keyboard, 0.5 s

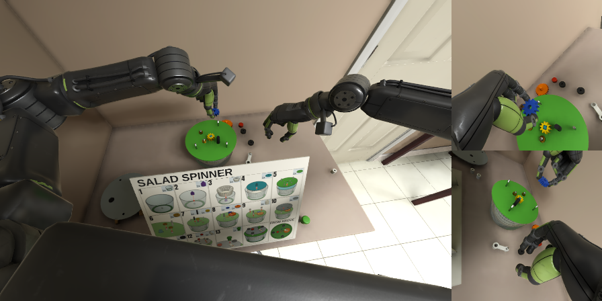R 165 422 339, 0 100 0, -87 0 49, 26, tips 15 26 124, 24 67 126, 7 67 126, -10 40 66, -21 39 59. L -39 372 407, 14 99 -1, -20 2 -98, 15, tips 15 -26 124, 15 -66 125, 7 -45 63, -10 -42 56, -22 -41 51. Base. Head 9 56. Camera 605, 0 83 56, 100 0 0

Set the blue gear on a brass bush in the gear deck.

R> x1 L> a37 f67 s25 q15 x15
